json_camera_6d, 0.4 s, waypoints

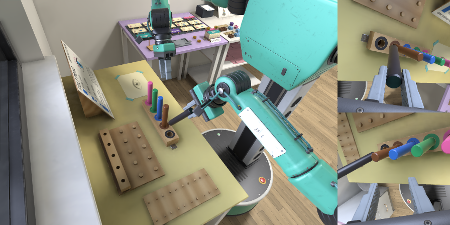R -12 -148 828, 8 95 31, -39 -25 88, 45. L 72 -3 715, -46 32 83, -46 -88 9, 22. Base. Camera 733, 8 -69 -72
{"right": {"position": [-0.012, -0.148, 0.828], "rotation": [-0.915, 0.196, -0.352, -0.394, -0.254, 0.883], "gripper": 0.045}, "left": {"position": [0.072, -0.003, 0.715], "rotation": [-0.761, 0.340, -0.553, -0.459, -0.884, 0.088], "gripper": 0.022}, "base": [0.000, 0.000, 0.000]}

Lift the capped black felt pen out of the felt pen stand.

{"right": {"position": [0.010, -0.126, 0.802], "rotation": [-0.934, 0.153, -0.322, -0.321, 0.034, 0.947], "gripper": 0.045}, "left": {"position": [0.086, -0.002, 0.699], "rotation": [-0.674, 0.404, -0.619, -0.366, -0.910, -0.195], "gripper": 0.000}, "base": [0.000, 0.000, 0.000]}
